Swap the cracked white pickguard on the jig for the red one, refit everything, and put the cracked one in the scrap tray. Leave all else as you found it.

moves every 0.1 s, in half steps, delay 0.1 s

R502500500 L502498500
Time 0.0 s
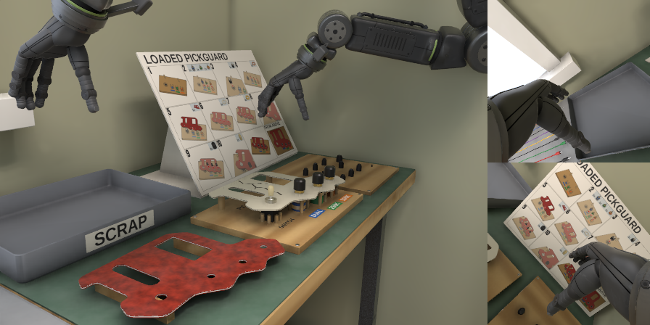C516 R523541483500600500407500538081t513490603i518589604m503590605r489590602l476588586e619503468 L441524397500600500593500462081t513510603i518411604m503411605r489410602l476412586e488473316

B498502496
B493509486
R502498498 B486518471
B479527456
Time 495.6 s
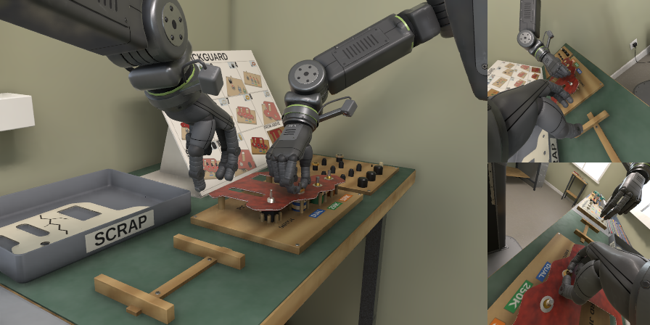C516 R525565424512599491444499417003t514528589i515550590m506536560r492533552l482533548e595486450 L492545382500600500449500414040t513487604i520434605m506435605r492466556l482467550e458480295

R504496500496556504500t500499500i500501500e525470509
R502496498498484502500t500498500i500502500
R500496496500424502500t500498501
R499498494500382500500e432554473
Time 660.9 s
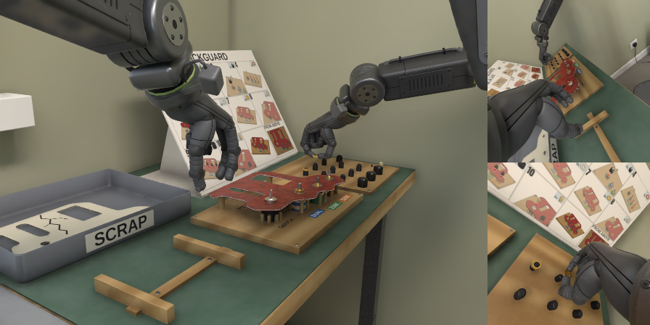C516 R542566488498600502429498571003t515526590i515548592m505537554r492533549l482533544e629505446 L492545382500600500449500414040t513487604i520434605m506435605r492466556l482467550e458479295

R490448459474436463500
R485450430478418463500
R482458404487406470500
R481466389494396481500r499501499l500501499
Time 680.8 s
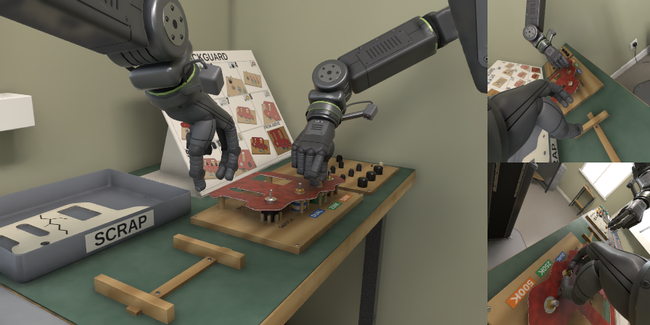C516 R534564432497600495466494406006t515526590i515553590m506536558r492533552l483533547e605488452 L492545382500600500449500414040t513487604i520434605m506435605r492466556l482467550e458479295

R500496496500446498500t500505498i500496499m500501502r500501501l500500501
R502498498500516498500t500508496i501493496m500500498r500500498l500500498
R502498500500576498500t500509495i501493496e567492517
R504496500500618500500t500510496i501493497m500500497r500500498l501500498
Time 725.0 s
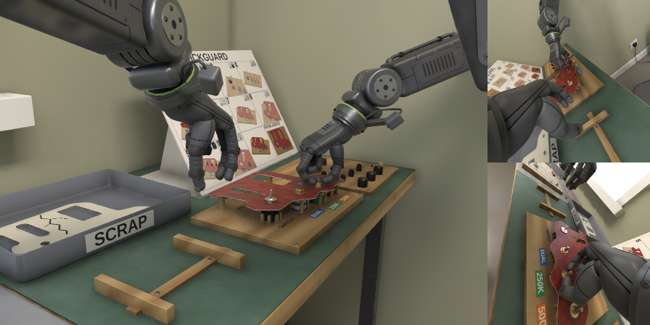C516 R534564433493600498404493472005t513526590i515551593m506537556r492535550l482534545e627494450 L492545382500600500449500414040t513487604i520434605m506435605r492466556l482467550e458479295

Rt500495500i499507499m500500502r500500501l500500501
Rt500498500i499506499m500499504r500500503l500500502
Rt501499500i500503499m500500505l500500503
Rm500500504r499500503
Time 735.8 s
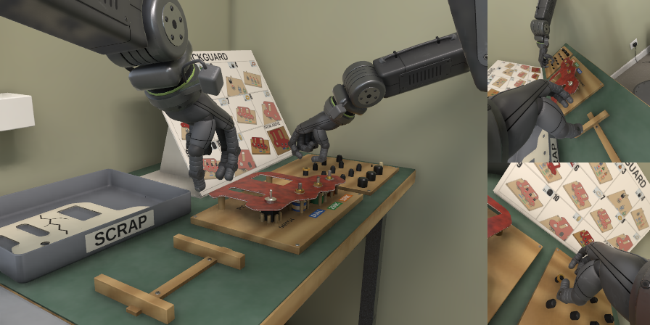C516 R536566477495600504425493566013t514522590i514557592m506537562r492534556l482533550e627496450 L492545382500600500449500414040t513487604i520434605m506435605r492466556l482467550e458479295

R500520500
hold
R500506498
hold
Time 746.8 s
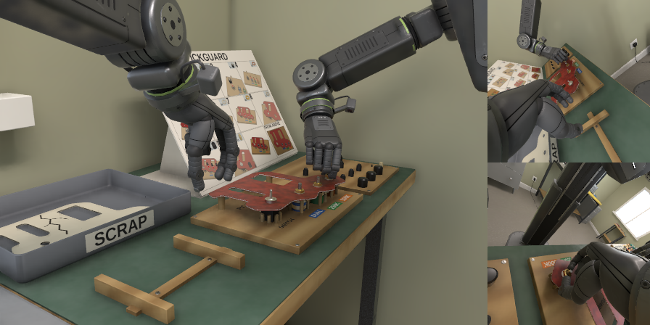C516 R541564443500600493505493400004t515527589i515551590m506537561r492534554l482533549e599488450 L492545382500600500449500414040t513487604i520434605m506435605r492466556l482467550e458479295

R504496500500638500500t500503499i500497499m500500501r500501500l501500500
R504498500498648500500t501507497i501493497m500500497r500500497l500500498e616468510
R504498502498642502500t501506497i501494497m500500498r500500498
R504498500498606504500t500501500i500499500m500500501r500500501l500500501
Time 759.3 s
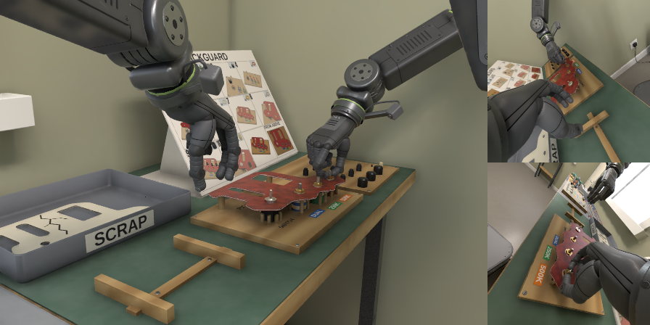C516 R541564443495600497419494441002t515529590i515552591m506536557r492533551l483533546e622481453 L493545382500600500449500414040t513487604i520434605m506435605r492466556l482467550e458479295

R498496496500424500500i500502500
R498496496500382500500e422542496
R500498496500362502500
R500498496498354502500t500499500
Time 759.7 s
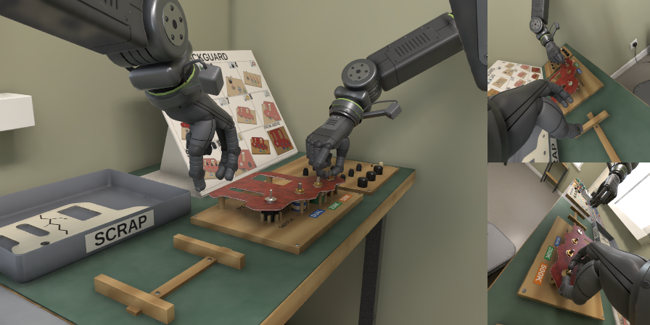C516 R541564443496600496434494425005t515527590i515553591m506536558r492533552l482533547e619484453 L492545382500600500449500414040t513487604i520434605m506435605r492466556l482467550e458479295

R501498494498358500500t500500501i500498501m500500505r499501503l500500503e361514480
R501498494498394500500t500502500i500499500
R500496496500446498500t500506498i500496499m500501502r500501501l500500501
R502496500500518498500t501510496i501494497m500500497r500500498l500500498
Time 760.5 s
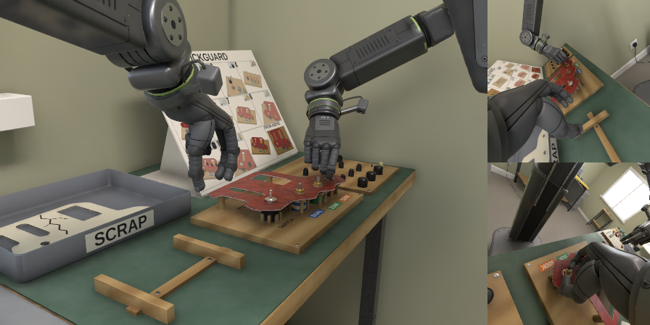C516 R541564443498600494478494403003t515528590i515552591m506536559r492534552l482533547e606486452 L492545382500600500448500414040t513487604i520434605m506435605r492466556l482467550e458479295

R504498500498642502500t501506497i501495497l500500499
R502498500498606504500t500502499i500498499m500500501r500500501l500499500
Rt500499500i500501500l500499501
Rt500498500
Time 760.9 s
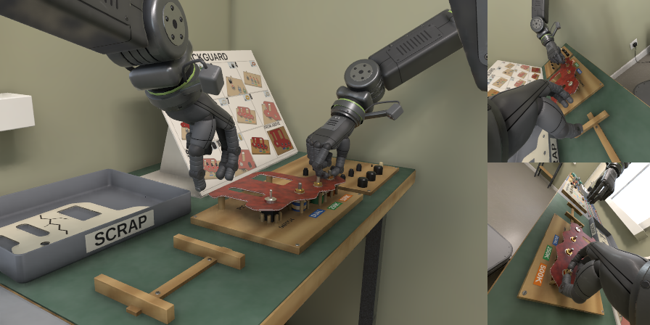C516 R541564443495600497419494441002t515529590i515552591m506536557r492534551l482533546e621481453 L493545382500600500449500414040t513487604i520434605m506435605r492466556l482467550e458479295

Rt500498500i500502500
Rt500497501i500503500
Rt500497501
Rt500498500
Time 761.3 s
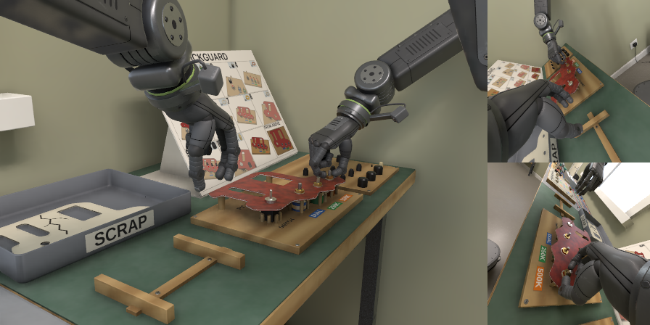C516 R541564443493600497413492451006t515527590i515553591m506536558r492534552l482533547e623479453 L492545382500600500449500414040t513487604i520434605m506435605r492466556l482467550e458479295

Rt500498499i500501500m500500502r500500501l500500501
R502498498500494500500t500500499i500499501m500500503r500500502
R502498496500456498500m500500504l500500502
R501496494500414498500t500500501r500500502e456538497
R500498496500378500500
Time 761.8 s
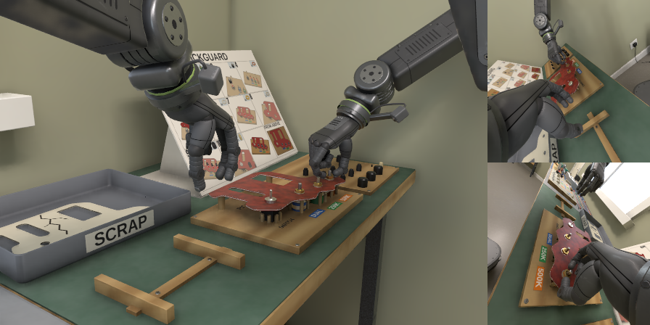C516 R541564443494600497415493447009t515524590i515555592m506536561r492534554l482533548e623480453 L492545382500600500449500414040t513487604i520434605m506435605r492466556l482467550e458479295

R498498496500362500500l500500501e388536492
R500500496498354500500r500500501
R501498494498360500500t500502500i500497500e368518478
R500498496498396500500t500501499i500498499
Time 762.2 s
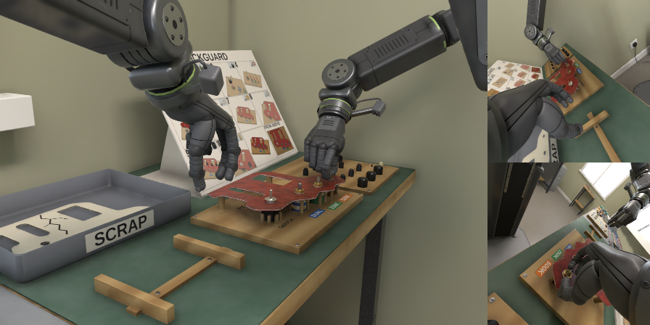C516 R541564443497600494466494406009t515524591i515554592m506536562r492534555l482533549e610486452 L492545382500600500449500414040t513487604i520434605m506435605r492466556l482467550e458479295

R500496496500446500500t500504498i500496498m500500499r500500499
R502498500500518500500t500504500i500498500m500500501r499500500
R504498500500578498500t500502499i500498499m499500500r500500499e569492513
R506498501500618500500t501504498i501495498m500500498r500500498l501500498
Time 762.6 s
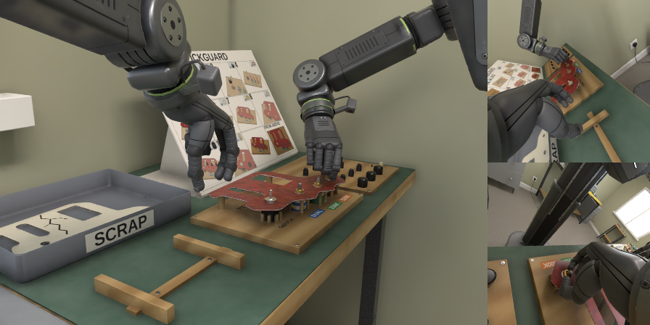C516 R541564442500600493506493400004t515526590i515551591m506536562r492534555l482533550e599488450 L492545382500600500449500414040t513487604i520434605m506435605r492466556l482467550e458479295

R506496501500638500500t501507496i501493496e617478516
R504496500500646502500i501493497m500500497r500500497
R504498502498642502500t501506498i501494498l500500499e594454506
R504498500496606504500t500502499i500498499m500500501r500500501l500500501
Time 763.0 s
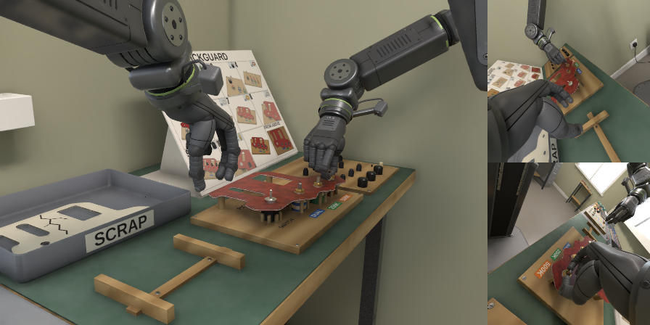C516 R541564443497600496444495417003t514527589i515550590m505536559r492534553l482533548e616485453 L492545382500600500449500414040t513487604i520434605m506435605r492466556l482467550e458479295

R504498498496556504500t500499500i500501500l500500501
R502496496498484502500t500498500
R500496496500424500500t500498500i500502500e458536498
R500498496500382500500
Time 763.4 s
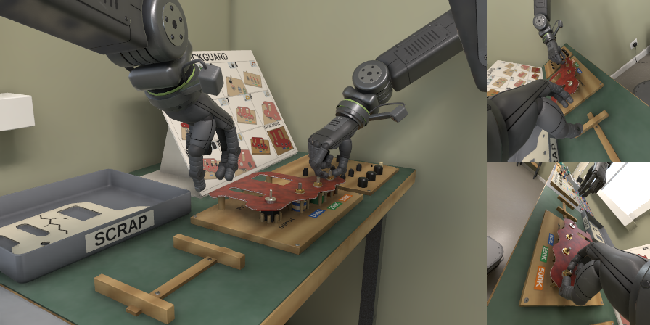C516 R541564443494600496415493448004t514526590i515551591m505536560r492533554l482533548e623481453 L492545382500600500449500414040t513487604i520434605m506435605r492466556l482467550e458479295

R500498496500362502500e390536493
R500498496498354502500i499502500m500500501r500500501l500500501
R501498494498360500500t501502501i500498501m500500502r500500502l500500502e361512480
R500498496500396500500t501501500i500499500
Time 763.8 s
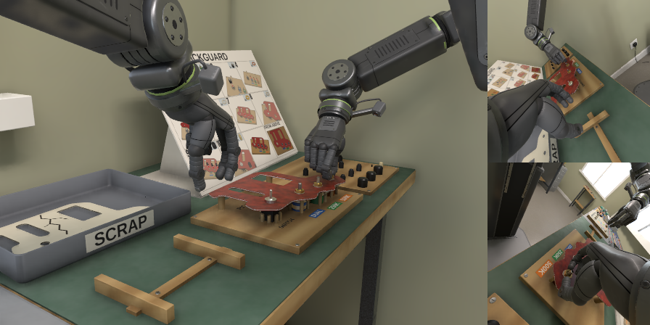C516 R541565443497600494467494406007t514525590i515553591m505536561r492533554l482533549e610487452 L492545382500600500449500414040t513487604i520434605m506435605r492466556l482467550e458479295

R500496498500446498500t501504499i501496499m500501500r500500499l500500499
R500496500500518500500t500507497i501494497m500500497r500500497l501500498
R504496500500578498500e563490515
R504498500500620500500t500504498i500497498m500500497r500500498l501501498
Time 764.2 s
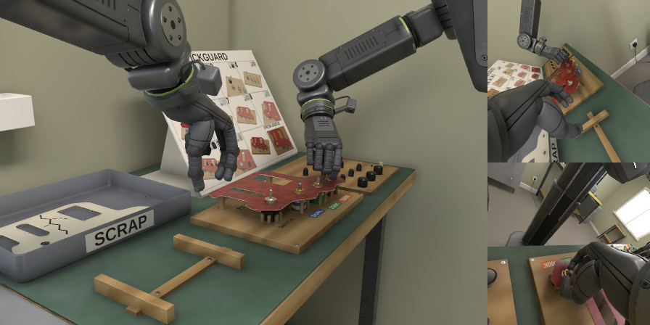C516 R541564442500600493506493400004t515527590i515551591m506537561r492533554l482533549e599487450 L492545382500600500449500414040t513487604i520434605m506435605r492466556l482467550e458479295

R504496500500638500500t501506498i501495498m500500497r500500498l501500498e617472516
R504498500500646502500t501507498i501494498r500500498l500500498
R504498502498642502500t501505498i501495498l500500499
R504498500498606504500t500502499i500498499m500500501r500500501l500500501
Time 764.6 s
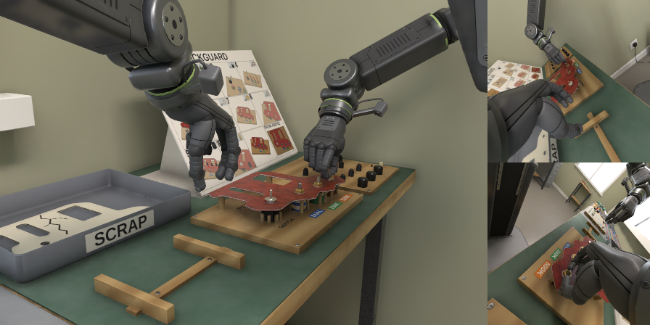C516 R541564443497600496444495417003t514527590i515550591m506536557r492533551l483533546e615484453 L492545382500600500449500414040t513487604i520434605m506435605r492466556l482467550e458479295

R504498498498556504500t500499500i500501500
R502496496498484502500t500498500
R500496496500424500500t500498500i500502500e460534498
R498498496500382500500
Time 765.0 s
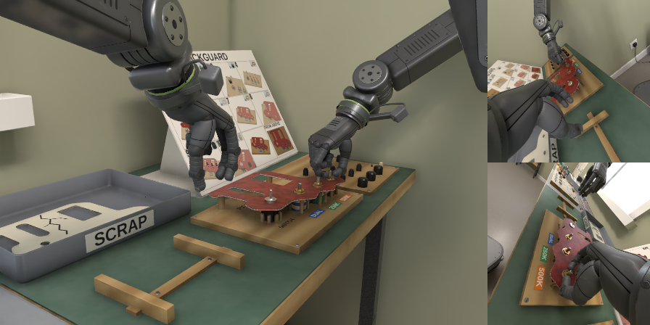C516 R541564443494600497416493446005t514526590i515552591m506536558r492533552l482533547e623480453 L492545382500600500449500414040t513487604i520434605m506435605r492466556l482467550e458479295

R498498498500362502500
R498498496498354502500i499501500m500500502r500500501l500500501e371530485
R500498496498360500500t501502501i500498501m500500504r500500503l500500503e366514478
R501496494498396500500t501501500i500499500
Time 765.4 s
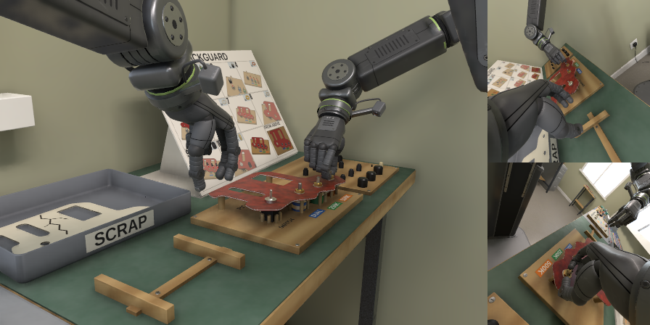C516 R541564443497600495457494410007t514525590i515553591m506536558r492533552l482533547e610487452 L492545382500600500449500414040t513487604i520434605m506435605r492466556l482467550e458479295

R502496496500446498500t501504499i501496499m500500501r500501501l500500501
R502496498500516498500t500507497i501494497m500500498r500500498l500500498e506494503
R504498502500576498500m500500497l501500498
R504496502500618500500m500500497r500500498l501500498e603484519
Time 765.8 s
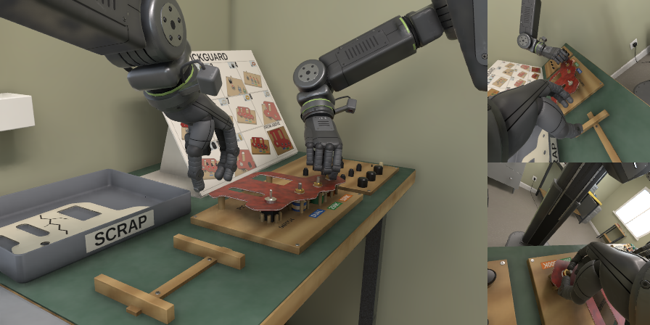C516 R541564442500600493506493400004t515527590i515550590m506536561r492534554l482533549e599487450 L492545382500600500449500414040t513487604i520434605m506435605r492466556l482467550e458479295

R504496500500640500500t501506497i501495498m500500497r500500498l501500498
R504498500500648502500t501507497i501494498r500500498e618466510
R506498503498642502500t501506498i501495498
R506498501498606504500t500502499i500498499m500500501r500500501l500500501
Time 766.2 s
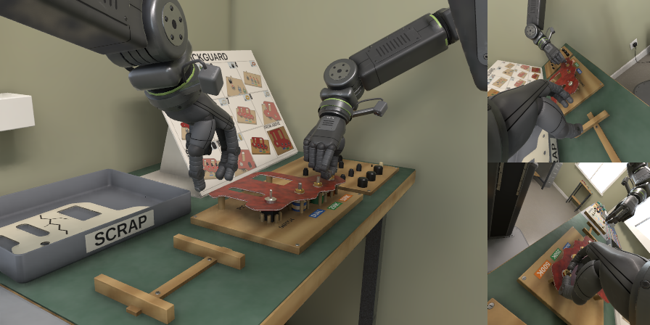C516 R541564443497600496444495417003t514527590i515550590m506536557r492533552l483533547e615484453 L492545382500600500449500414040t513487604i520434605m506435605r492466556l482467550e458479295

R504498498498556504500t500499500i500501500
R502498496498484502500t500498500i500501500
R500496496500424502500t500498500i500502500e462538498
R498498496500382500500
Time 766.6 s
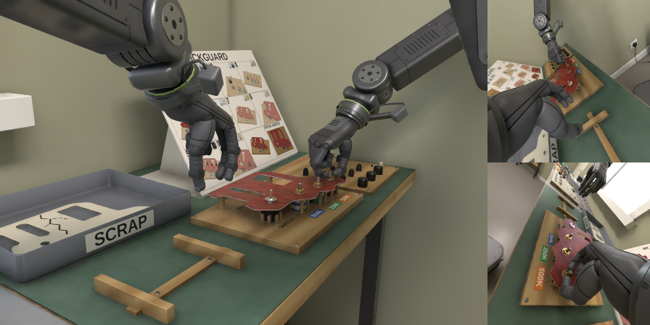C516 R541564443494600497416493446005t514526590i515552591m506536558r492533553l483533548e623480453 L492545382500600500449500414040t513487604i520434605m506435605r492466556l482467550e458479295

R498496498500362502500e390538493
R498498496498354500500i500501500m500500502r500500501l500500501
R500498496498360500500t501502500i500498501m500500505r499500503l500500502e366514478
R501498494498396500500t501501500i500499500m500500504
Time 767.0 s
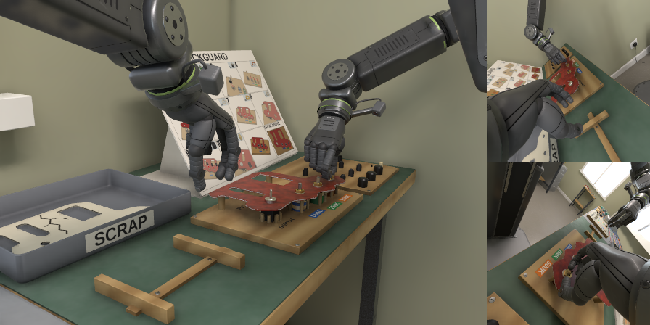C516 R541564443497600495457494410007t514525590i515553591m506536558r492533553l483533548e610486452 L492545382500600500449500414040t513487604i520434605m506435605r492466556l482467550e458479295

R502496496500446500500t501504499i500496499m500500501r500501500
R502496498500518500500t501508497i501494497m500500497r500500498l500500498
R504496500500578498500e563490515
R504498500500618500500t501506498i501497499m500500497r500500498
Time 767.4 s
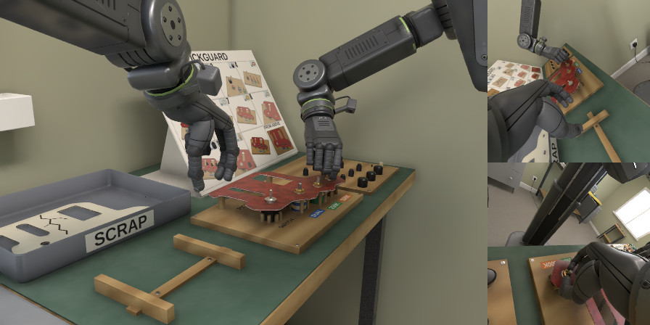C516 R541564442499600493506493400004t515527590i515550590m506536561r492534554l482533549e599487450 L492545382500600500449500414040t513487604i520434605m506435605r492466556l482467550e458479295

R504496500500638500500i501496499m500500497r500500498l501500498e615476516
R504498502500646500500t501507497i501495498r500500498
R506500503498642502500t501505498i500496499
R504500500498608504500t500502499i500498499m500500501r500500501l500500501
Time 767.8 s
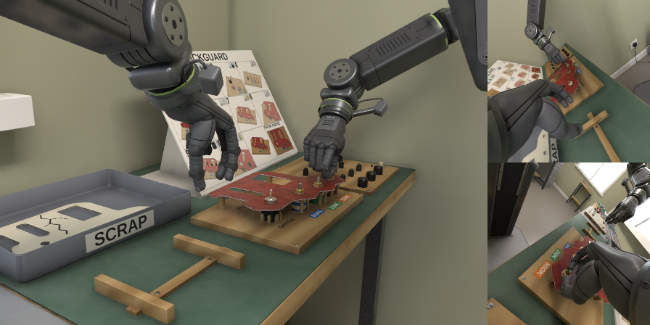C516 R541564443497600495453494412003t514527590i516551590m506536557r492533552l482533547e615484453 L492545382500600500449500414040t513487604i520434605m506435605r492466556l482467550e458479295

R504498498498556504500t500499500i500501500
R502498496498484502500t500498500e500514498
R500496496498424500500i500502500
R498498496500382500500e420542496
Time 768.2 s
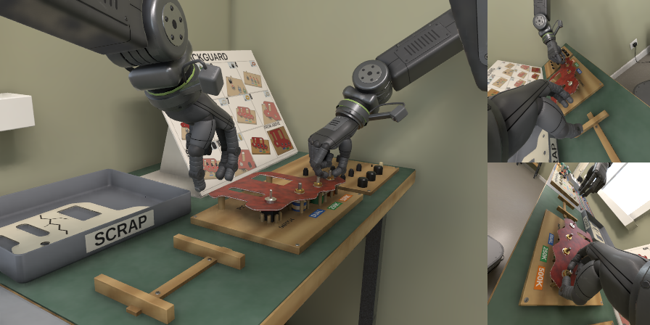C516 R541564443494600497416494446005t514526590i515552590m506536558r492533552l482533547e623481453 L492545382500600500449500414040t513487604i520434605m506435605r492466556l482467550e458479295

R498498496500362502500m500500501
R498498496498354502500t500499500i499501501m500500503r500500501l500500501e371526485
R501498494498360500500t500503500i499499501m500500504r500501503l500500503e368514478
R500496496498396500500t501502500i500500501
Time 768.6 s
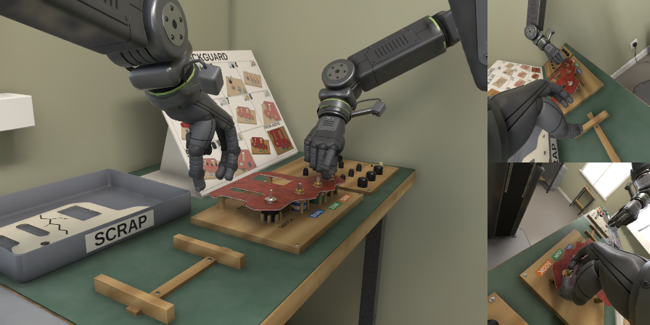C516 R541565443497600494467494406006t514525590i515553591m506536559r492533553l482533548e610487452 L492545382500600500449500414040t513487604i520434605m506435605r492466556l482467550e458479295

R500496498500446498500t501505499i501497499m500500501r500501500l500500501
R502496500500518498500t501508497i501494497m500500498r500500497l500500498e508492503
R504496500500578498500t501509496i501493496m500500497l501500498
R504496500500620500500l501500498e607482519
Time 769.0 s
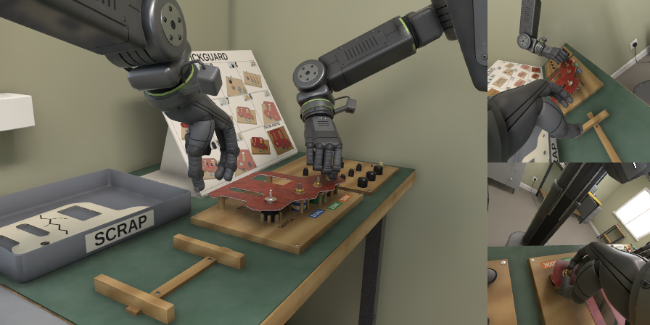C516 R541564442500600493506493400004t515527590i515552591m506536561r492534554l482533549e599487450 L492545382500600500449500414040t513487604i520434605m506435605r492466556l482467550e458479295

R504496500500638500500t501509496i501493497m500500497r500500498l501501498
R504498500500646502500r500500498e616466510
R504498500500642502500t500506498i501494498l500500499
R504498500498606504500t500502499i500498499m500500501r500500501l500499500
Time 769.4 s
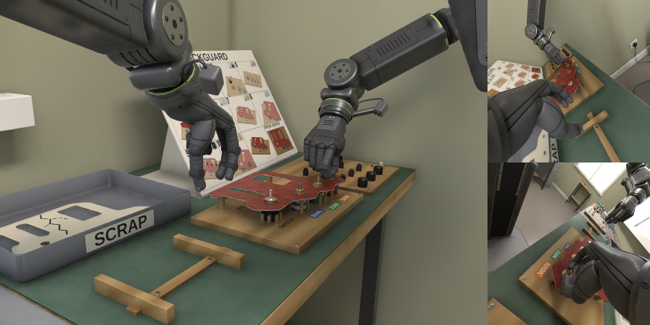C516 R541564443497600495444494417003t515528590i515552591m506536557r492534551l483534547e615484453 L493545382500600500449500414040t513487604i520434605m506435605r492466556l482467550e458479295

R502498500t500499500i500501500m500500502l500499501
Rt501498500i500502500
Rt500497500i499503500
Rt500497501i500503500
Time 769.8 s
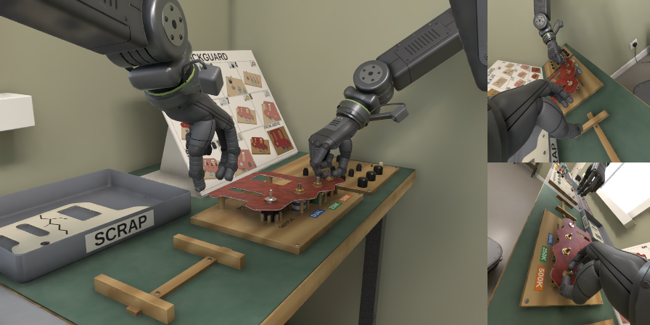C516 R541564443494600497414493450004t515527590i515552590m506536559r492534552l482533547e623479453 L492545382500600500449500414040t513487604i520434605m506435605r492466556l482467550e458479295

Rt500498500i500502500
Rt500498500i500502501m500500501r500500502l500500501
Rt499498500m500500502
R502500500500494500500t499500500i500499501m500500503l500500501
R500498498500458500500i500499500r500500502l500500501
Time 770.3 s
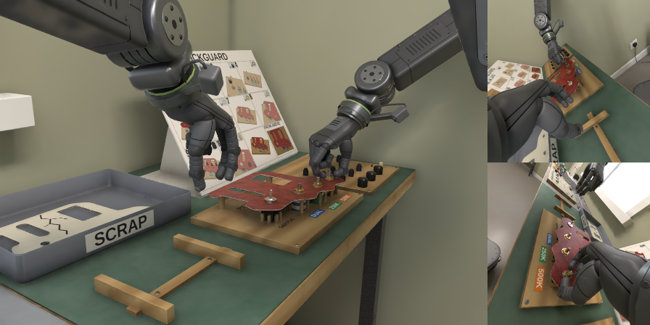C516 R541564443493600497413493451010t515524590i515556591m506536560r492534553l482533548e623479453 L492545382500600500449500414040t513487604i520434605m506435605r492466556l482467550e458479295

R498498498500414498500t500501500l500500501
R498496498500378500500l500500501e418546495
R498498498500360500500l500500501
R498498498500354502500e371526485
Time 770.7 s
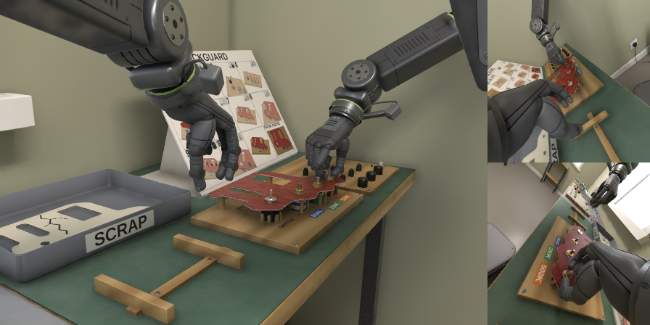C516 R541564443496600496434494425009t514524591i515555591m506536562r492534555l482533549e618484453 L493545382500600500449500414040t513487604i520434605m506435605r492466556l482467550e458479295

R498498496500360500500t500502500i500498500e366514478
R500498496498396500500t500500499i500499500
R502498496500446498500t500503499i500497499m500500499r500500499l500500499
R502496498500518498500t501507497i501494497m500500497r500500497l501500498e508494503
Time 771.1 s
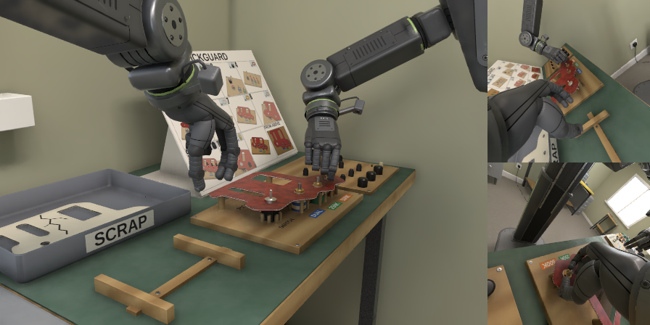C516 R541565443499600493500493400007t514525590i515554591m506536562r492534555l482533550e600487451 L492545382500600500449500414040t513487604i520434605m506435605r492466556l482467550e458479295

R504496500500578500500t501509496i501492496
R504496500500620500500t501507497m500500497l501501498e607482519
R504496500500640500500t501508497i501494498m500500497r500500498l501500498
R504498500498646502500r500500498l500500498e616468510
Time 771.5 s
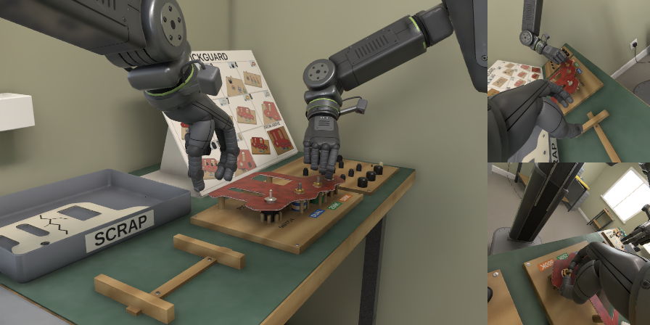C516 R541564443499600494487494401003t514528589i515551590m506536559r492534553l483533548e606486452 L492545382500600500449500414040t513487604i520434605m506435605r492466556l482467550e458479295

R504500500498642502500t501506498i501495499l500500499
R504500500498606504500t500502499i500499499m500500501r500500501e568472501
R502500498498556504500t500499500i500501500l500500501
R500498498498484502500t500498500
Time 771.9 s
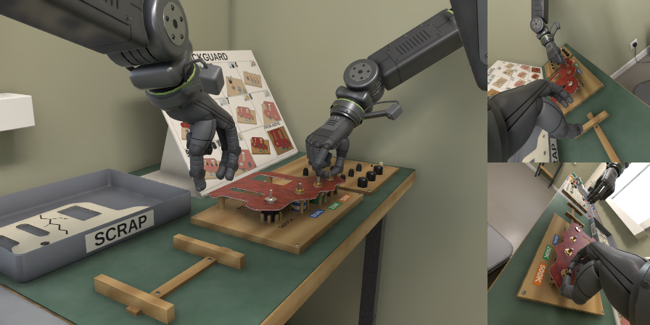C516 R541564443496600497424495436003t514528590i515550590m506536557r492534551l482533546e621480453 L493545382500600500449500414040t513487604i520434605m506435605r492466556l482467550e458479295

R498496496498424500500i500501500e462540496
R500496496500382500500
R498498496500362502500e392536491
R500498496498354502500
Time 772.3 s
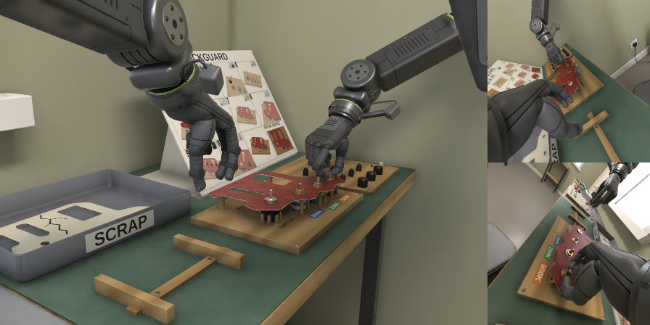C516 R541564443496600496434494425005t514526590i515552590m506536558r492534552l482533547e619485453 L492545382500600500449500414040t513487604i520434605m506435605r492466556l482467550e458479295

R500498496498360500500t501502501i499502502m499500505r499500503l500500503e366512478
R502498496498396500500t501502500i500500501m499500504
R502498498500446498500t501504499i500497500m500500501r500500501l500500501
R502498500500518498500t501505498i501495498m500500498r500500498l500500498e506492503
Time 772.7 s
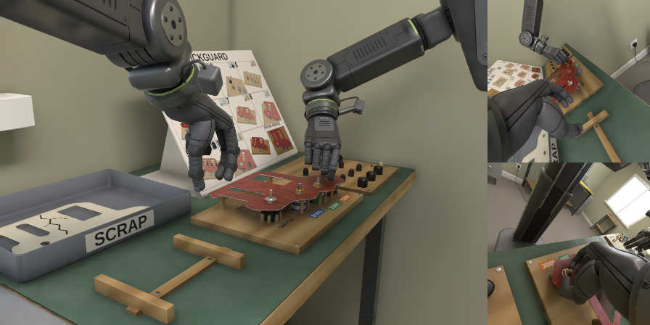C516 R541564443499600493500493400005t514527590i515553591m505536561r491534555l482533549e601488451 L492545382500600500449500414040t513487604i520434605m506435605r492466556l482467550e458479295

R502496500500578500500i501495498m500500497
R504496500500620500500t501505498m500500497r500500498l501500498e607484519
R504496500500638502500r500500498l501501498
R504498500498646502500t501507497i501495498m500500498r500500498e618468510
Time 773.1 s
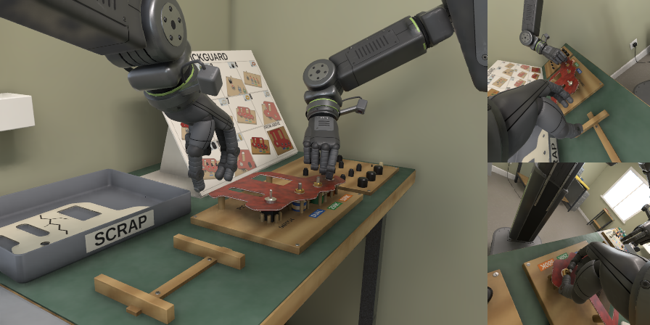C516 R541564443498600494479494403003t515528590i515551590m505536558r492534553l482533547e606487452 L492545382500600500448500414040t513487604i520434605m506435605r492466556l482467550e458479295

R504498500498642502500t500505498i500496499l500500499
R504498500498606504500t500502499i500499499m500500501r500500501l500499500
R502498498498556504500t500499500i500501500m500500501l500499501
R500498496498484502500t500498500e494510499
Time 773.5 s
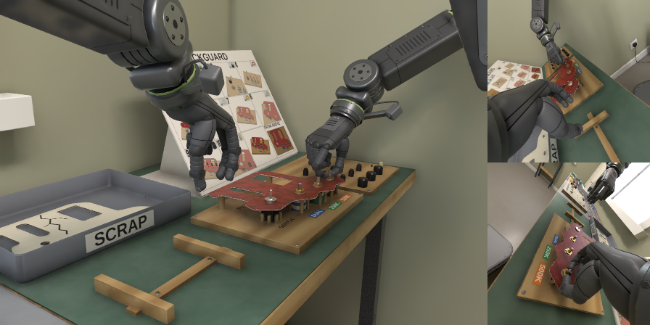C516 R541564443495600497419494441003t514528590i515551590m505536557r492534551l482533546e621481453 L493545382500600500449500414040t513487604i520434605m506435605r492466556l482467550e458479295

R498498496500424500500i500502500
R498498496500382500500
R498496496500362500500t501499500e392538491
R500496496498354500500
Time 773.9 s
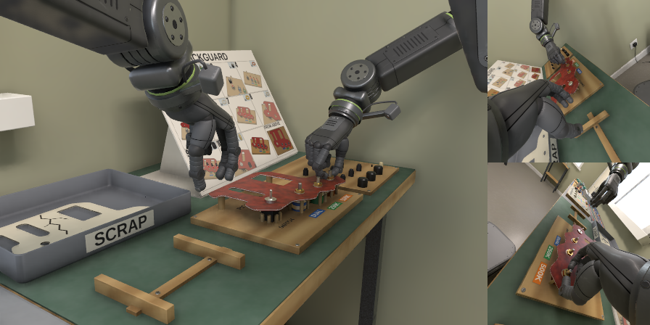C516 R541565443496600496434494425005t514526590i515553590m505536558r492534552l482533547e618484453 L492545382500600500449500414040t513487604i520434605m506435605r492466556l482467550e458479295

R501498494498360500500t500502500i499499501m500501505r500500503l500500503e364512478
R500498496498396500500t500501500i499500501
R502498496498446500500t500504499i500498500m500500502r500500501l500500502
R502496500500516500500t501508497i501494497m500500498r500500498l500501498
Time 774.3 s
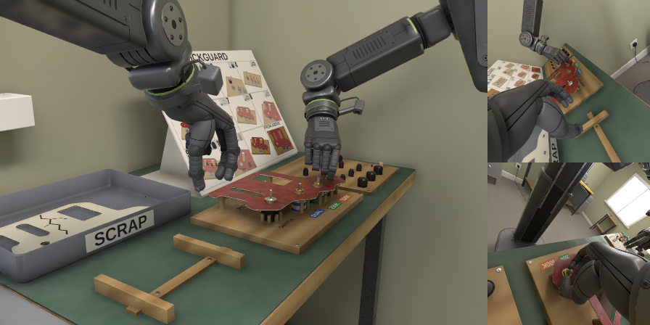C516 R541565443499600494493493400005t515527590i515553591m505536560r492533554l482532548e600487451 L492545382500600500449500414040t513487604i520434605m506435605r492466556l482467550e458479295

R504496500500576500500t501509496i502492496l501500498e565490515
R504496500500618500500i501494497m500500497r500500498l501501498
R504496500500640500500t501509496i501494498m500500497r500500498l501501498e621476517
R506498501498648500500r500500498e613466512
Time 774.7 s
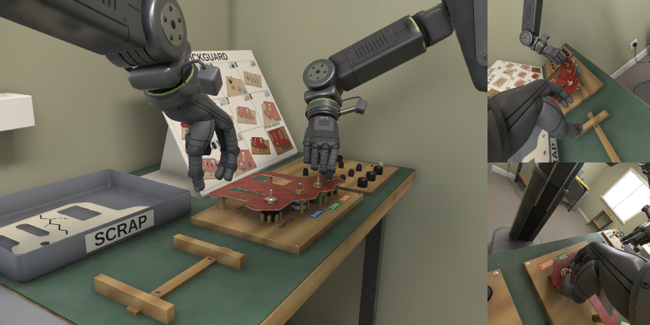C516 R540564443498600494479494402003t515529590i515551590m505537559r492533552l482533547e606486452 L492545382500600500449500414040t513487604i520434605m506435605r492466556l482467550e458479295

R506498501498642502500t501507497i501495498l500500499e602466505
R504498498498606504500t500502499i500498499m500500501r500500501l500500501
R502498496498556504500t500499500i500501500
R500498496498484502500t500498500l500500501
